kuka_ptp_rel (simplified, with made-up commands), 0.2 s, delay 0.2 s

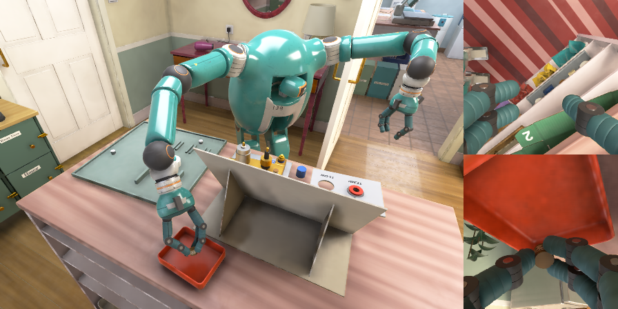R joints 92 76 -98 47 142 -40 -132, 683 -546 913, 61 14 -78, -23 97 0, 6, tips 0 -12 145, 12 10 146, -12 12 147. L joints 107 74 -81 104 -78 86 52, 488 245 979, 0 0 -100, 100 0 0, 36, tips 0 27 145, 12 -26 146, -12 -26 147. Torso joints 445. Base. Camera 1046 -571 1460, -76 26 -60, 32 95 1

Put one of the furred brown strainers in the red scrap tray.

R: PTP_REL {A1 -1.78, A2 -1.96, A3 1.42, A4 -2.56, A5 0.59, A6 0.20, A7 -1.64}
R: GRIP(0.0)
R: SET_thumb({thumb_x 0.0, thumb_y -1.0, thumb_z 0.5})
L: PTP_REL {A1 0.02, A2 0.07, A3 0.02, A4 0.03, A5 0.02, A6 0.01, A7 -0.02}
L: GRIP(36.6)
